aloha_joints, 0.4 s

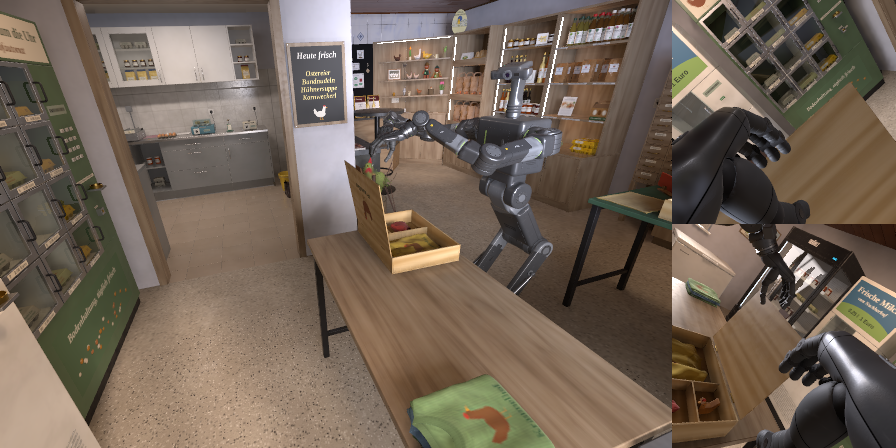R joints 51 74 -29 92 128 -61 -48, 479 -338 1203, 30 43 -85, 48 70 53, 62, tips 15 8 124, 21 85 125, 4 85 125, -12 86 121, -28 88 109. L joints 84 10 -56 71 36 -69 37, 671 -6 1225, 37 -11 -92, -89 24 -38, 51, tips 15 -13 125, 20 -79 126, 4 -79 125, -13 -78 122, -28 -80 109. Torso joints 373. Base. Camera 1222 1259 1543, -23 -88 -42, -96 28 -6
[1.461, 0.180, -0.984, 1.241, 0.636, -1.208, 0.641, 0.53, 0.015, -0.013, 0.125, 0.020, -0.079, 0.126, 0.004, -0.079, 0.125, -0.013, -0.078, 0.122, -0.028, -0.080, 0.109, 0.885, 1.285, -0.513, 1.608, 2.230, -1.072, -0.834, 0.65, 0.015, 0.008, 0.124, 0.021, 0.085, 0.125, 0.004, 0.085, 0.125, -0.012, 0.086, 0.121, -0.028, 0.088, 0.109, 0.373, 0.000, 0.000, 0.000]

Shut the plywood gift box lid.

[1.454, 0.222, -0.930, 1.091, 0.700, -0.945, 0.436, 0.48, 0.015, -0.016, 0.124, 0.021, -0.078, 0.125, 0.004, -0.076, 0.125, -0.013, -0.078, 0.122, -0.028, -0.080, 0.109, 0.885, 1.285, -0.513, 1.608, 2.231, -1.073, -0.835, 0.65, 0.015, 0.007, 0.124, 0.021, 0.084, 0.126, 0.004, 0.085, 0.125, -0.012, 0.086, 0.122, -0.028, 0.088, 0.109, 0.373, 0.000, 0.000, 0.000]
